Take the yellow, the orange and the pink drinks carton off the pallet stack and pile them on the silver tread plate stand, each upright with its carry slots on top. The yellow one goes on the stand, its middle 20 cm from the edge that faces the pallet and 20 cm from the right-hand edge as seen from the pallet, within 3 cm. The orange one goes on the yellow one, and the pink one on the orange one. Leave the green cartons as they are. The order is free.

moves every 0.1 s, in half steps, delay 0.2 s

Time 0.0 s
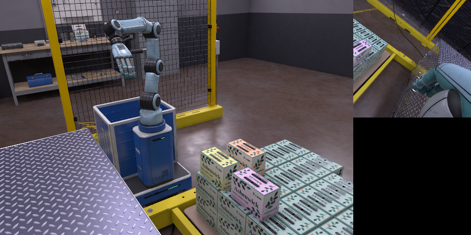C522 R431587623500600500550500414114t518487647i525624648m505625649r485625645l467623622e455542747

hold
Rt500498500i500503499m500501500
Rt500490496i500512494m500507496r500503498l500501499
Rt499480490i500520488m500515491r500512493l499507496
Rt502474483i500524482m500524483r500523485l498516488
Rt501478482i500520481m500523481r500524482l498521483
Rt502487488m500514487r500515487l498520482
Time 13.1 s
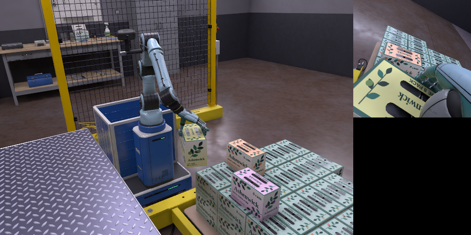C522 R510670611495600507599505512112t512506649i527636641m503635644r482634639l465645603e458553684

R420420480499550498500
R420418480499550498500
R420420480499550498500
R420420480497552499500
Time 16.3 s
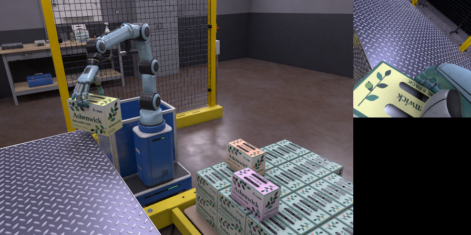C522 R391608581514599502458507409112t511506649i527636641m503635644r482634639l465645603e438542709

R411504480
R428506483t503540497
R450548488501500506500
R468544493
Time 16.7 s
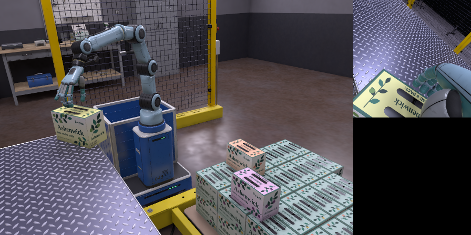C522 R377606578512599500458505409065t510542647i526626645m504623646r483621642l465645603e433543702

hold
R493514499
hold
hold
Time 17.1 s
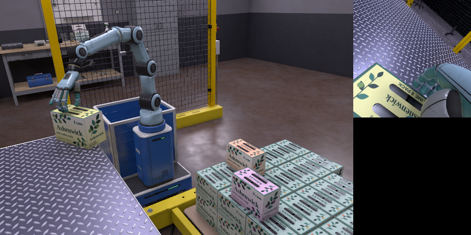C522 R372612576510600500458504409060t514546646i526625645m504622646r484620642l465645603e430544699

hold
R511488504t501493502i499491503m501491502r501490502l500495505
R526476508t504457502i499484504m501487503l501471522
R557462518t504454502i499489504m501492503r501495502l501473521
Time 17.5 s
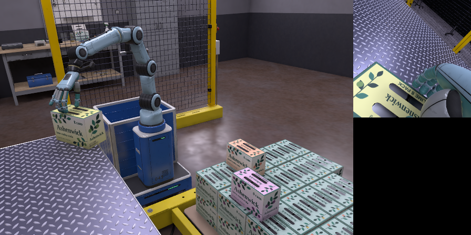C522 R372612576510600500458504409060t514545646i526623646m504621646r484618643l465644605e430544699

R588460527t503460500i499499502m500501502r501504501l502481514
R615462534500498500500t501478498i499506500m500508500r501509500l502496503
R631470540500494500500t500486499i500509500m500510500r500509500l501502499
R639480541500486500500t500488497i500510498m500511498r500511499l500506496
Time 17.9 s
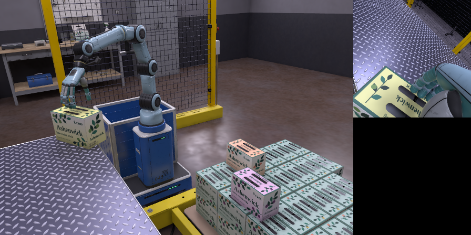C522 R381607579510600500458504409097t518499649i525615649m505614650r485615645l466619625e434543703

R639488543500478500500t500489496i500511496m500511497r500511497l500506496
R641496542502470499500t500489495i500509495m500511495r500511495l501505496
R639502541501462497500t500488493i500514492m500511493r500509494l500512492
R633506539501456497500t503488493i500516491m500511493r500509494l499516488
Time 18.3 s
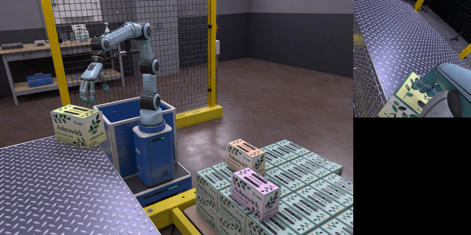C522 R403604586509600500465503406114t518485646i525623649m505628647r485628643l467621623e442541716

R625510536501452497500t500489493i500509492m500511492r500508494
R618514535502452499500t498489493i500512490m500511492r500508494l498512490
R613518533502450499500t498491491i500511490m500510492r500508493
R610518532501450497500r500509493
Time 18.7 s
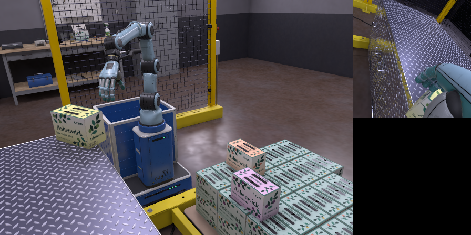C522 R426605593508600503491504400114t518468636i525639638m505643637r485640634l467635613e446541727

R609522531501450497500m500503497r500507494l499505495
R607524531501450497500l499505495
R607526531501450497500r500502499
R607530530501450497500
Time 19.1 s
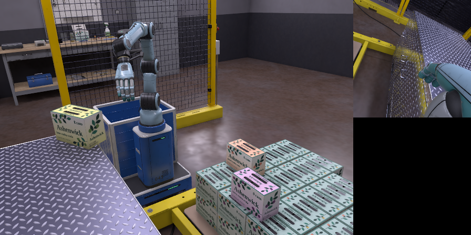C522 R444608598506600506519505402114t518463629i525649630m505649631r485649627l465643606e447541731

R607532530501450497500
R607534530501450497500
R607536530501448497500
R605540530499450498500
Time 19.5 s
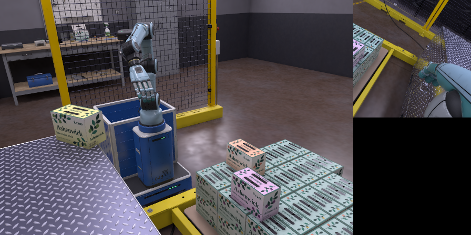C522 R459613602504600508542505409114t518463629i525649630m505649631r485650627l465644605e446541732

R605542530499450498500
R605542530501450497500
R604544529501450497500
R602546529502450499500
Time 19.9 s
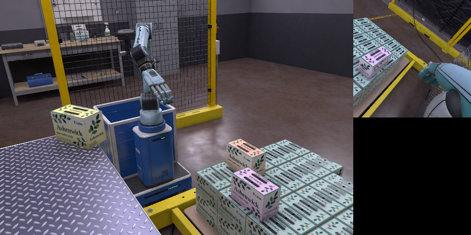C522 R477620608502600509568505427114t518463629i525649630m505649631r485650627l465644605e445542729

R602548529501450497500
R601548528501450497500
R601550528501450497500
R599552528499450498500
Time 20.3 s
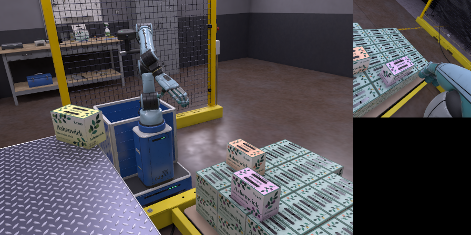C522 R494627613499600509585506448114t518463629i525649630m505649631r485650627l465644604e446542723

R599554528499450498500
R599556528499450498500
R599558528501450497500
R599558527501450497500
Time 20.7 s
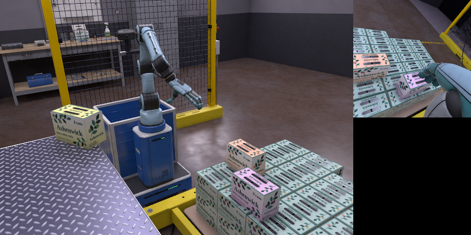C522 R507634617496600508595506470114t518463629i525649630m505649631r485650627l465645604e448543717

R597558528501450497500
R597560528502450499500
R597560528502450499500
R597562528502450499500
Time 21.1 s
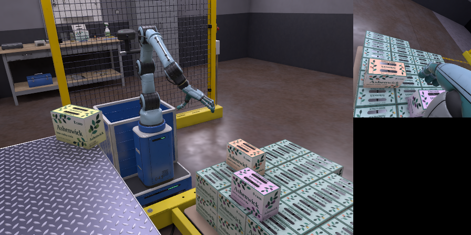C522 R525645622494600507600506501114t518463629i525649630m505649631r485650627l465645604e455546705

R597564528499450498500
R602568529499452498500
R607572531501452497500
R613576533501456497500
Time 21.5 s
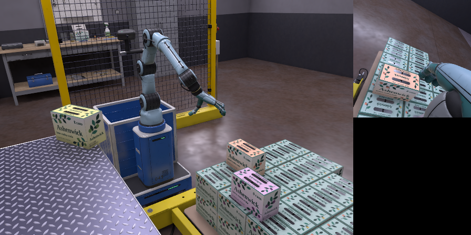C522 R540654627491600505596507528114t518463629i525649630m505649631r485650627l465645604e464550694

R615580534501462497500
R618580535499470498500
R621580536499478498500
R623578535501486497500
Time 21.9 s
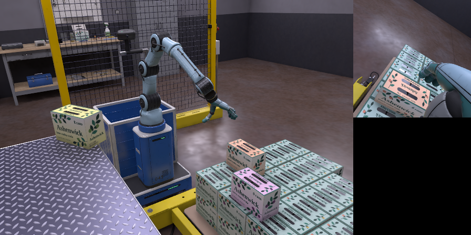C522 R558667632491600503587507549114t518463629i525649630m505649631r485650627l465645604e478556685

R623576535
R617570533
R607562531
R584548525
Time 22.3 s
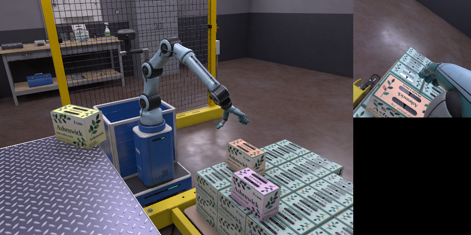C522 R577679638490599503584506554114t518463629i525649630m505649631r485650627l465645604e492564680

R561534518
R536518510
hold
hold
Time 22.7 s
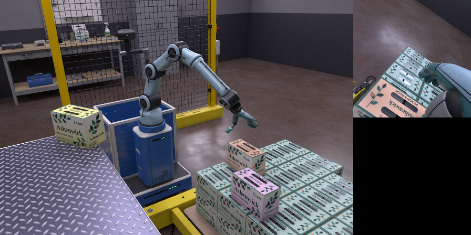C522 R589685641491600503584506554114t518463629i525649630m505649631r485650627l465645604e500569679

hold
hold
hold
hold
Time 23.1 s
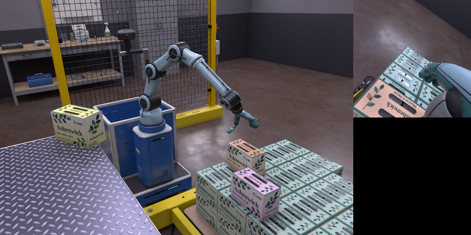C522 R590685642491600503584506554114t518463629i525649630m505649631r485650627l465645604e500570679

hold
R500502500
hold
hold
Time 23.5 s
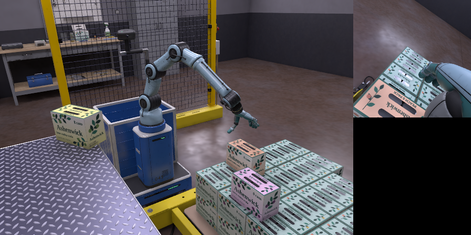C522 R590685642492600503584505554114t518463629i525649630m505649631r485650627l465645604e500570679

R506510504
R512524507
R525552515
R531578519498500501500
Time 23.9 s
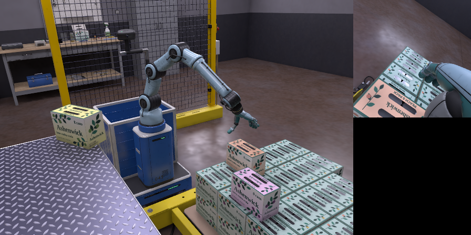C522 R590687642492600503584505554114t518463629i525649630m505649631r485650627l465645604e501570678

R532600520
R526610519
R519610513
R512606507
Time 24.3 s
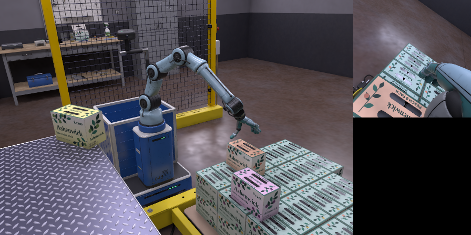C522 R595701645491600503584506554114t518463629i525649630m505649631r485650627l465644605e508577676

R504592505
R501578502
R500556500e521526484
R500538500
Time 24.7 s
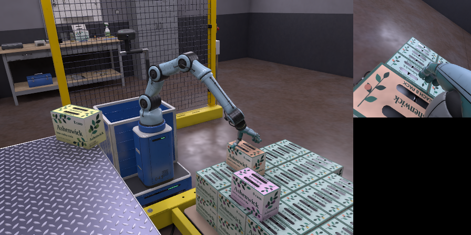C522 R597716646491600503584506554114t518463629i525649630m505649631r485650627l465644605e514586673

R500520500
hold
hold
hold
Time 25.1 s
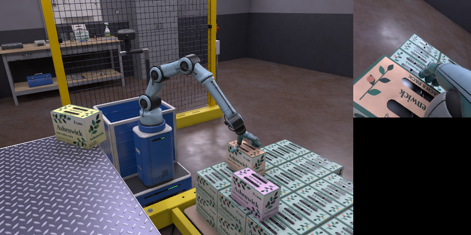C522 R597721646491600502584506554114t518463629i525649630m505649631r485650627l465644605e516588672

Rt503498502i502495505m500496506r498496505
Rt506507509
Rt507517513i502490506m499491505r498486507
Rt502514510i502487506m499490505r498486506
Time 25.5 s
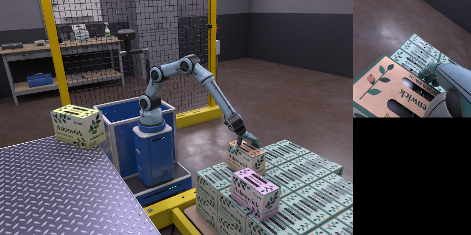C522 R597721646491600502584506554114t519462631i526647633m505648634r484649629l465644605e516588672

Rt495523511i505494505m497492505r494486506
Rt493538511i499495504m499486503r495485504
Rt491539508i498495504m501485503r503495505
Rt496539503i497495504m503495505r505495504
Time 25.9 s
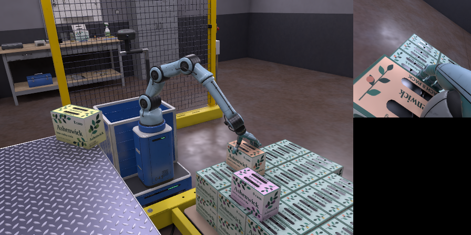C522 R597721646491600502584506554114t519490648i529639639m502637641r479634636l464644605e516588672

Rt496540500i498494504m502495505r505495504
R497502499t493540498i499486505m502488503r502485504
Rt494540497m500485503r501485504
Rt492540496
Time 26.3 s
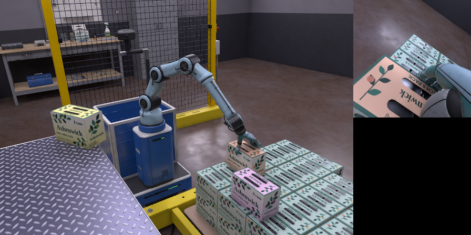C522 R597721646492600503584505554114t517508651i527641639m504638643r483636638l465644605e515587671

R499500498t490540495i499487505r502485504
Rt489540495m501485503
R501500497t488541494
Rt487541494
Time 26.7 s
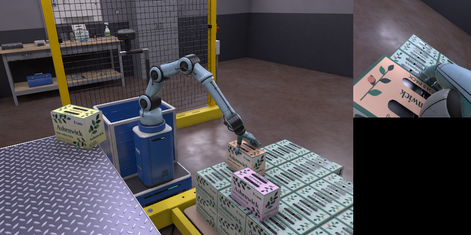C522 R597721646492600503584505554112t514508650i527639640m503637643r482635638l465644605e515587672

hold
hold
hold
hold
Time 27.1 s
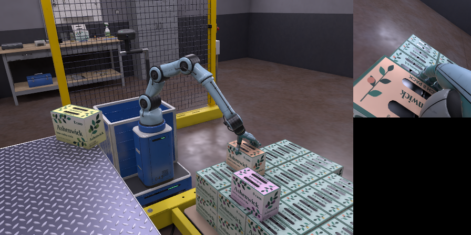C522 R597721646492600503585505553113t513507649i527638640m503637643r482635638l465644605e515587672

R503496496
R503494496
R503490496
R503488496
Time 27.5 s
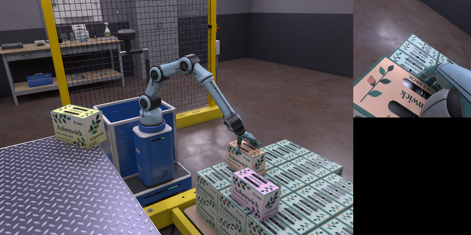C522 R596721647492600503585505553113t512507649i527638640m503637643r482635638l465644605e515587672

R502486495
R502484495
R503482496
R503480496
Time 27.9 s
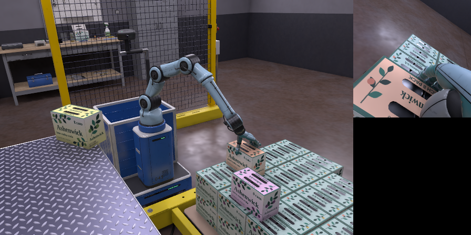C522 R596721646492600504585505553113t511507649i527638640m503637643r482636638l465644605e515587672

R503478496
hold
R504476498
hold
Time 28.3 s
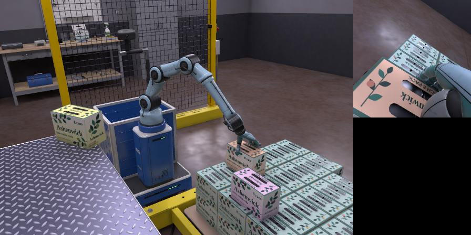C522 R596721646491600504584506553112t507507648i527637640m503636643r482636638l465644605e515587672

R502476499
R502474499
R502474499
R502472499
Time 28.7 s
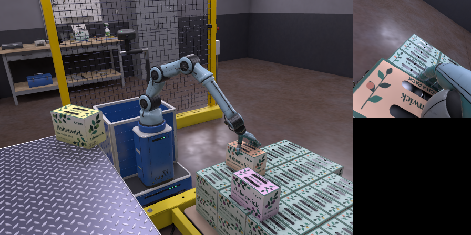C522 R596721646490599503584507554112t504507648i527636641m503636643r482636638l465644605e515587672

hold
R502472499
R502472499
R503472501
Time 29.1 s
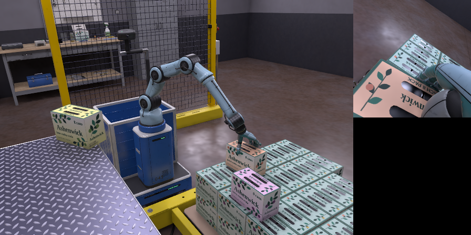C522 R596720646489599503584507554112t503507648i527636641m503636643r482637638l465644605e515587672

R501472502
R503454501
R502456499499500494500
hold
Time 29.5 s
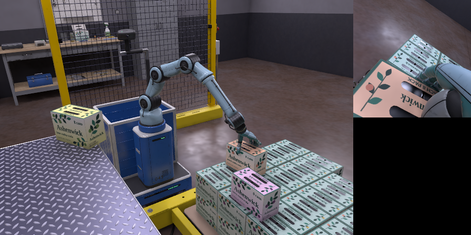C522 R596719646489599503584507554112t503506648i527636641m503636643r482637638l465644605e515586672

hold
hold
R500480500
hold
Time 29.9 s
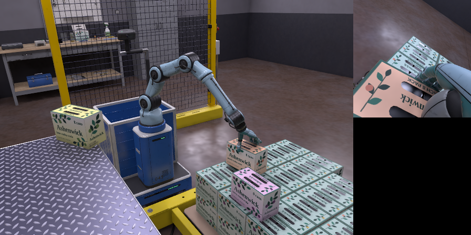C522 R597716646490599503584507554112t503506648i527636641m503636643r482637638l465644605e514585673

hold
R500478500497500495500
R500476500
hold
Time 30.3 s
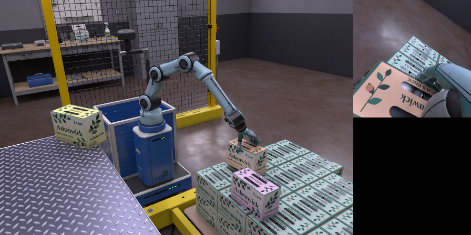C522 R597716646490599503584507554112t503506648i527636641m503636643r482637638l465644605e514585673

R502476499
hold
hold
R500474500
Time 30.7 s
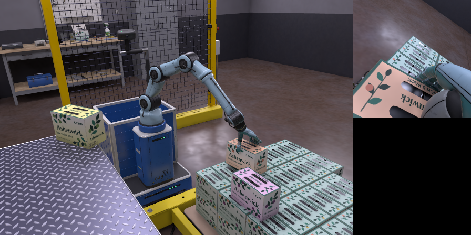C522 R597716646491600502584507554112t503506648i527636641m503636643r482637638l465644605e514584673

R496470500
R489460496
R481450493
R470440488
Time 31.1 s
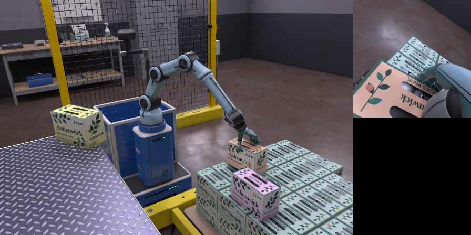C522 R596714646491600502584506554112t503506648i527636641m503636643r482637638l465644605e513583673

R458430486
R445420482
R433412480
R422402475
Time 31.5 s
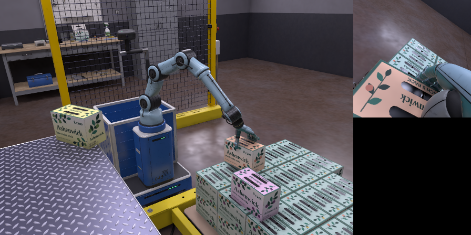C522 R590707644491600502584506554112t503506648i527636641m503636643r482637638l465644605e507578674

R411394471498504496500
R400382465498510496500
R389374461499518498500
R379368459501528497500
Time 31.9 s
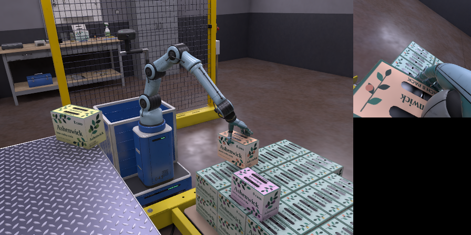C522 R577694639492600502585506553112t503507648i527636641m504636643r482637638l465644605e495569677

R375366459501538497500
R376370461501548497500
R383376462501554497500
R388384464499558498500
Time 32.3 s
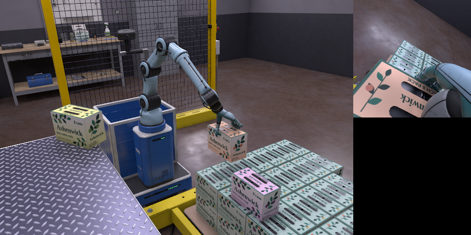C522 R558676633493600505593505536112t502506648i527635641m504636643r482637638l465644605e478557685

R393388464499558498500
R395390465499558498500
R395390465499560498500
R397390464499560498500
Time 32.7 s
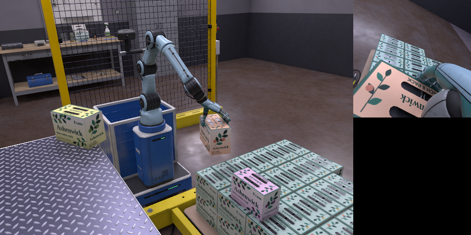C522 R540661627495600508600505505112t502506648i527635641m504636643r482637638l465644605e463549697

R397390464498560496500
R395392465496560497500
R395392465496560497500
R394392463497560499500
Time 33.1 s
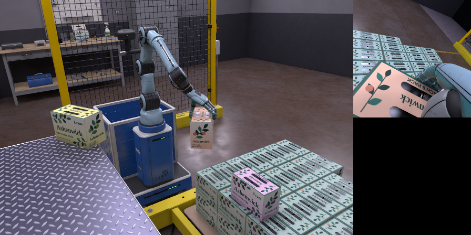C522 R524646622498599511596505472112t502506648i527635641m503636643r482637638l465644605e452545711

R394392463497560499500
R394392463497560499500
R394390463496560500500
R392392462496560500500
